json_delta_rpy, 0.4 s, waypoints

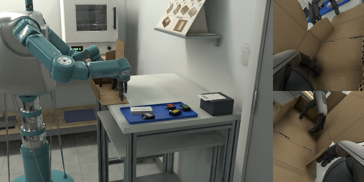R 498 -258 952, 5 13 -99, 29 95 13, 75, tips 15 2 124, 21 92 126, 4 92 125. L 444 -39 937, 0 0 -100, -80 59 -1, 66, tips 14 -5 124, 21 -87 125, 4 -85 125. Base. Camera 226 -1705 1442, 22 93 -30, 97 -23 1

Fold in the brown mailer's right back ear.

{"right": {"position": {"x": -45.5, "y": 38.2, "z": 1.6}, "rotation": {"roll": -2.7, "pitch": 1.1, "yaw": 0.5}, "thumb": {"thumb_x": 0.1, "thumb_y": 0.0, "thumb_z": 0.0}, "index": {"index_x": 0.4, "index_y": 0.1, "index_z": 0.0}, "middle": {"middle_x": 0.3, "middle_y": -0.6, "middle_z": -0.6}}, "left": {"position": {"x": -1.1, "y": 2.1, "z": -12.6}, "rotation": {"roll": 0.2, "pitch": 0.3, "yaw": 0.0}, "grip": 0.67, "thumb": {"thumb_x": 1.0, "thumb_y": -4.0, "thumb_z": 1.0}, "index": {"index_x": 0.0, "index_y": 0.0, "index_z": 1.0}, "middle": {"middle_x": 1.0, "middle_y": -5.1, "middle_z": 2.0}}, "base": {"forward": 0.3, "left": 0.2, "turn_left": 0.0}}
